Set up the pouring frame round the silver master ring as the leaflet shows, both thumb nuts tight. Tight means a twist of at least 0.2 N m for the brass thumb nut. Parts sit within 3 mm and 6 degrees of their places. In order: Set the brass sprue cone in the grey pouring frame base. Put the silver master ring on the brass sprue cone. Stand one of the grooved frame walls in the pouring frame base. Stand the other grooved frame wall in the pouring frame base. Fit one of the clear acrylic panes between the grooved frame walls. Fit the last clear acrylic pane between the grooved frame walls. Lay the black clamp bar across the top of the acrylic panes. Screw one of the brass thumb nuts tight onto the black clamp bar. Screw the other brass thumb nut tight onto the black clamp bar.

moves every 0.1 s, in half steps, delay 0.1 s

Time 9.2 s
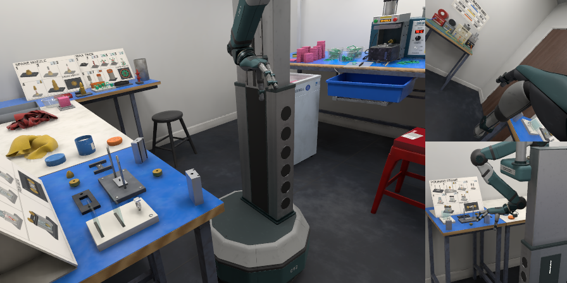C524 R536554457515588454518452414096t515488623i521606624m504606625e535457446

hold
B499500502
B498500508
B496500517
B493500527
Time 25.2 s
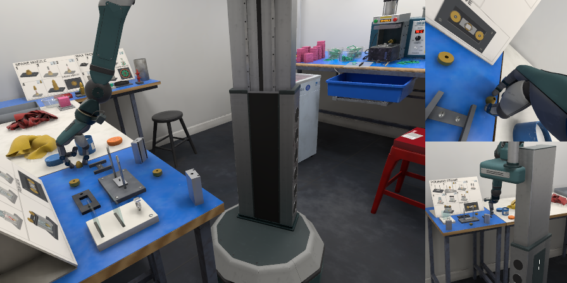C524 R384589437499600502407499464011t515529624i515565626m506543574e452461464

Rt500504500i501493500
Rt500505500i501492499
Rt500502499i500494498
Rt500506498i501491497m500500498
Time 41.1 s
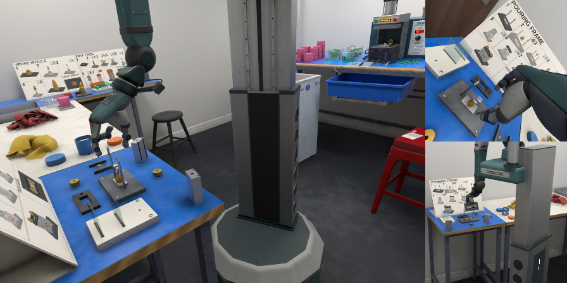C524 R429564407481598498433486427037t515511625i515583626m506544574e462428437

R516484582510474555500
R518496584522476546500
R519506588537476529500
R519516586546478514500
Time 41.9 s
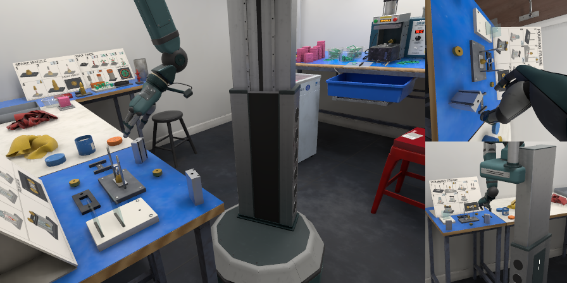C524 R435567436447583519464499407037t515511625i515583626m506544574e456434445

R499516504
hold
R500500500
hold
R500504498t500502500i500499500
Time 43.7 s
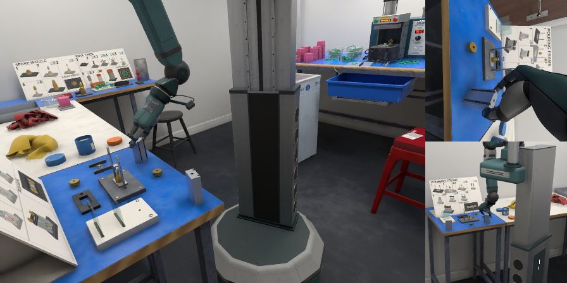C524 R435576437447582520465500406025t515519625i515574625m506544574e456443446

Rt500505499i500496499m500500499
Rt501513498i501491498m500500497
Rt502519496i502487497
Ri501486497m500500497
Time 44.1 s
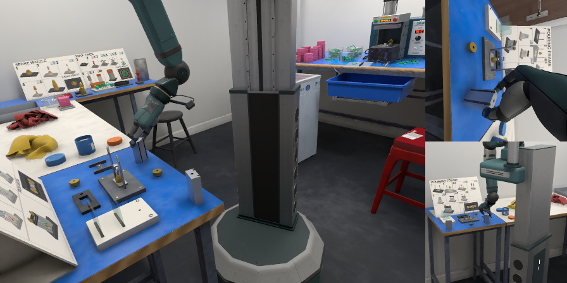C524 R435576437447582520465500406024t515519624i515572625m506544573e456443446

Ri501485497m500500497
Rt501516497m500500497
R500494500i502484496m500500497
R500480500
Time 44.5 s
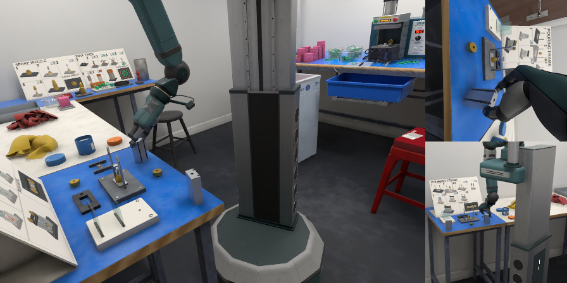C524 R435576437447582520465500406022t516521624i515572625m506544569e456443446

R497458495t500516497m500500497
R493438487500498502500
R488422472500494502500m500500497
R482418457500492500500
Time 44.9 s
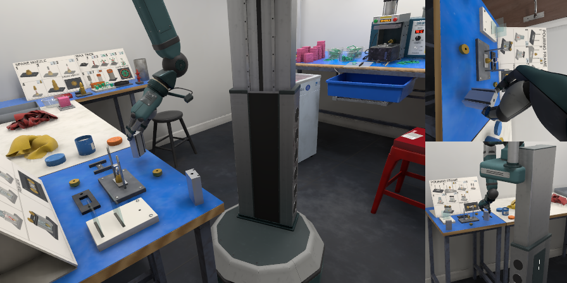C524 R434568436446582519465500406023t515520624i515572625m506544566e456436445

R475420442500492500500
R472428430500490500500m500501498
R475438424500488500500
R476448419500488500500
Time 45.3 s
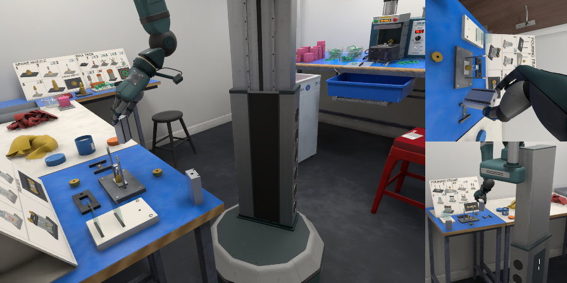C524 R430552424445582516471500404023t515520624i515572625m506544564e459418441

R481464424500490500500
R486486437500492500500
R493506459500494500500
R498520480
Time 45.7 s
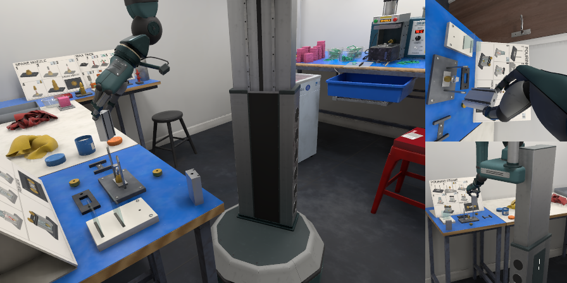C524 R425545409444582512478500402023t515520624i515572625m506545562e464411437

R501520494
R502512500
hold
R502500500
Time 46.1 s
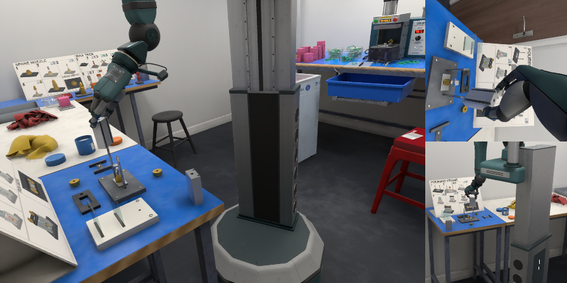C524 R425548407444582512480500402023t515520624i515572625m506545562e464415436

hold
R500502502
R499504504
R499508506
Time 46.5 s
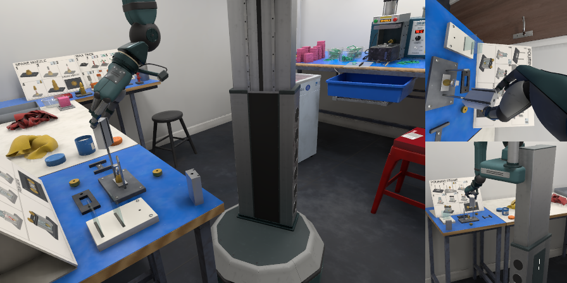C524 R425548407444582512480500402023t515520624i515572625m506545562e464415436

R501510506500502500500
R501510504
R500510500
R500508500500500500500
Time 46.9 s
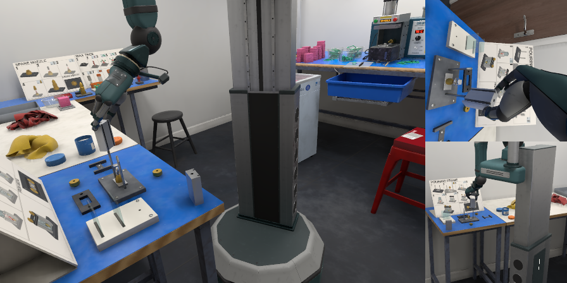C524 R425550408444582512479500402023t515520624i515572625m506545562e464417436

R500506500
Rt499516497
hold
hold
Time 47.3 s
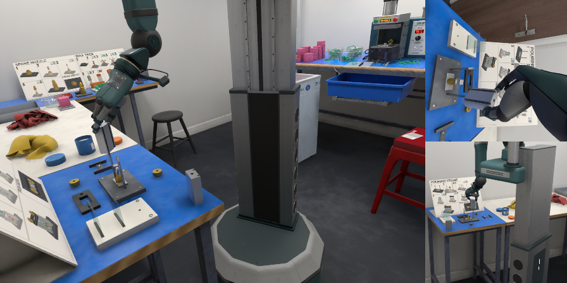C524 R425552408444582512479500402023t515520624i515572625m506545562e463419436

R500512500
R500524500500502498500
R498522500498508490500
R498514498496516480500
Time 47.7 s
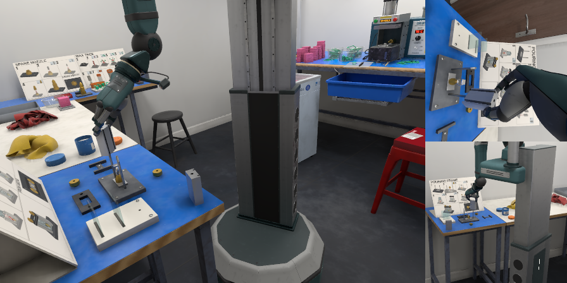C524 R425554408444582512478500402023t513520624i515572625m506545562e463421436

R496510499492528471500t504516497
R494508499488536464500
R492508502484544463500
R490504502482548463500
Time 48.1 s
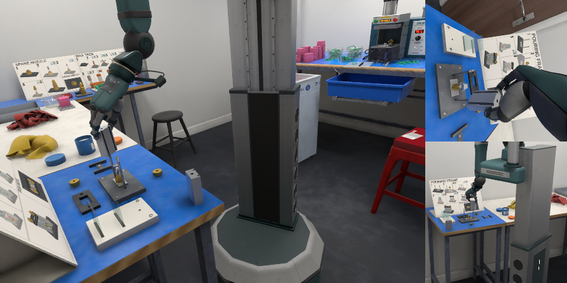C524 R424557408467593515458500409023t513520624i515571625m506545562e462420437

R492498502479548468500
R494496501477548470500t503517497
R495498503476546475500
R495498503479542480500
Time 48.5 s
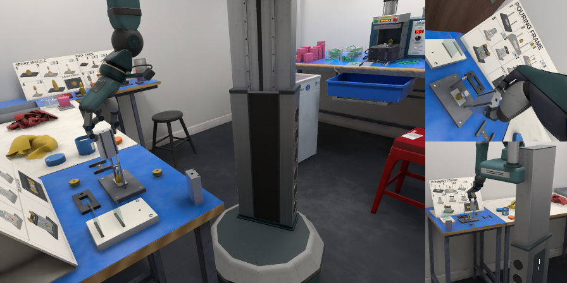C524 R424557408493600507429500429023t513520624i515571625m506545562e461419439

R497500503482532485500
R498498502488522490500
hold
hold
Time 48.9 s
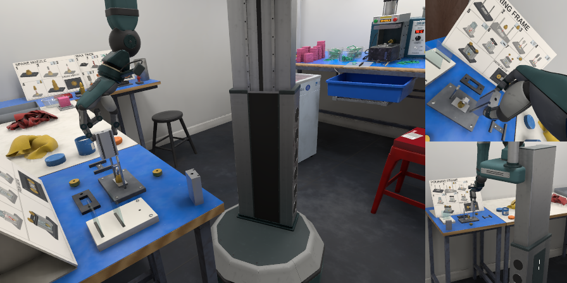C524 R424557408503600496416500445023t514520624i515571625m506545562e460419440

hold
R502514498500498502500
R503530495500496502500
R503544497502496502500
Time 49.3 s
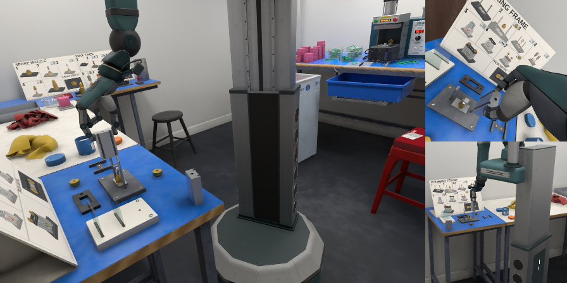C524 R423558408502600496416500445023t514520624i515571625m506545562e460420440

R502550498
R502552500
R502546500
R502536500
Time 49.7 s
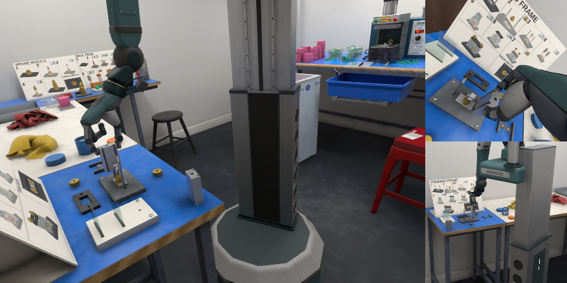C524 R424568408502600497417500444023t514520624i515571625m506545562e459430439

R502524500
R500512498t504517496i502486497
hold
hold
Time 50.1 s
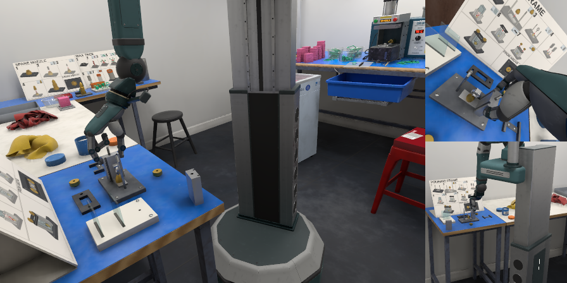C524 R424574408502600497417500444023t514520624i515571625m506545562e459435439

hold
Rt502509499i501493499
Rt499500500i500499500
Rt500498500i500502500
Rt500496500i500504500
Rt501491500i500510500m500499503
Rm500499507
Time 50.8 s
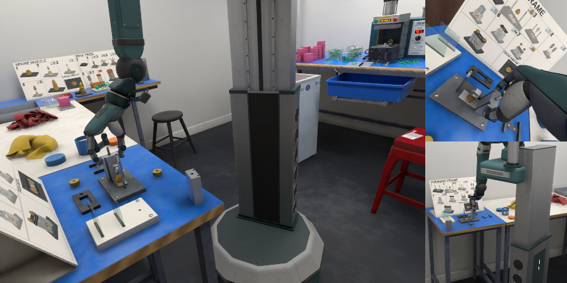C524 R424574407502600497417500444027t514517624i515574625m506545562e459435439

Rt501495500m500498507
Rm500500506
Rt500501500m500500505
Rt500501500m500501504
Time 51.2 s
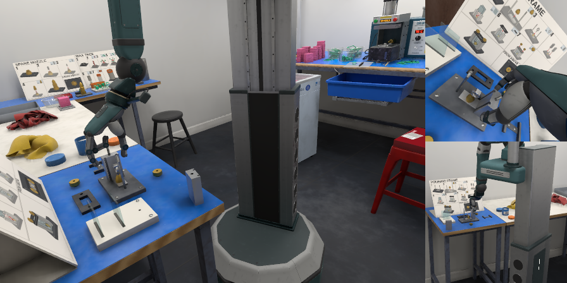C524 R424574407502600497417500444038t515510624i515583625m506543570e459435439

R500492500m500501504
R500476500m500501504
R509462494498500500500
R523458485492500502500m500499500
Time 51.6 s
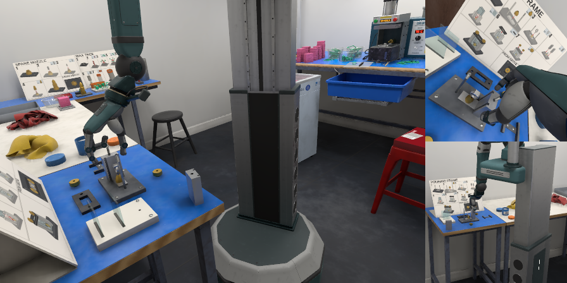C524 R424572407502600497417500444038t515511624i515583625m506544574e459433439

R545464470479502507500m500500499
R568472454464506514500m500500499
R590482445450506515500
R603488445439506511500
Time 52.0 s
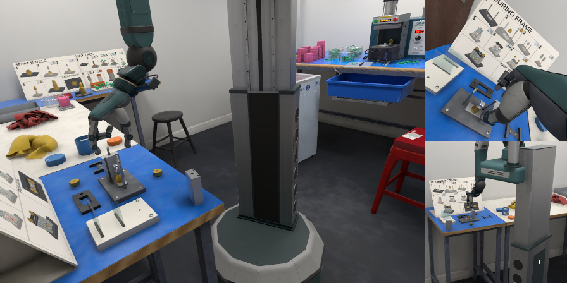C524 R432564401497599483417488446038t515511624i515583625m506544574e463428435

R607496448442506498500
R612500449453504480500
R614506450470504464500
R616510452490502453500
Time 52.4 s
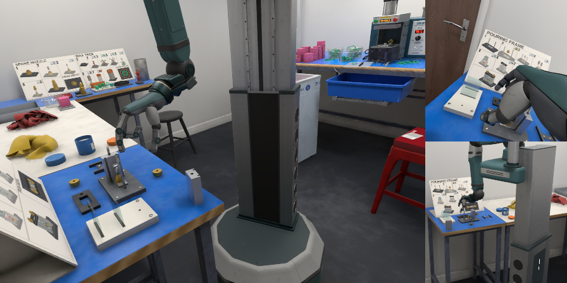C524 R453562389496586449414471458038t515511624i515583625m506544574e473438425

R610518460502500454500
R594524469502498465500
R568530481502498479500
R535532490500498490500
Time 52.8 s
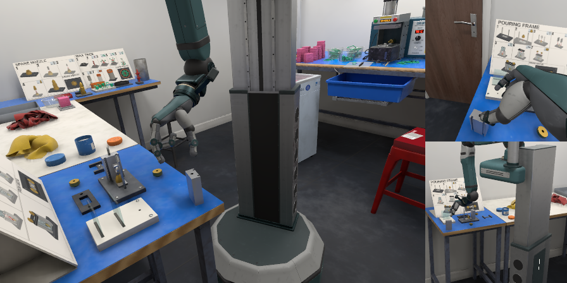C524 R477566381522581445409498460038t515511624i515583625m506544574e487439416

R513526495
R504514499
hold
hold
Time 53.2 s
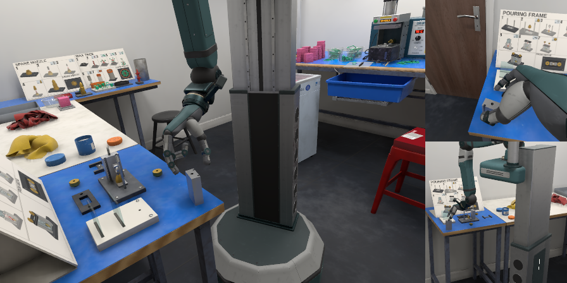C524 R480570380524580445409500459038t515511624i515583625m506544574e489442416

R498512500500502498500t500505500i500494500
R498524500t500503500i500496500
R498530500t501515498i501485498m500500498
R498526500t500504500i500495500m500499500
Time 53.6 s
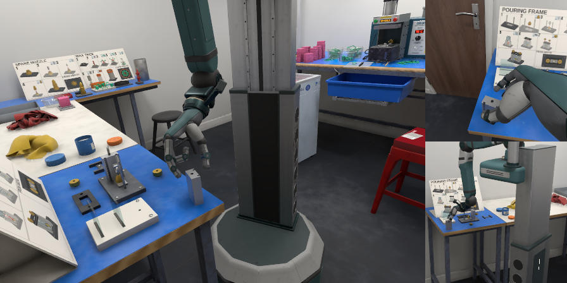C524 R480573380525580445408501460032t515514624i515578625m506544574e489445416

R500516502t500503500i500497500
Rt500503500i500497500m500500501
Rt501517497i502484497m500500498
Rt500504500i500496500m500501500
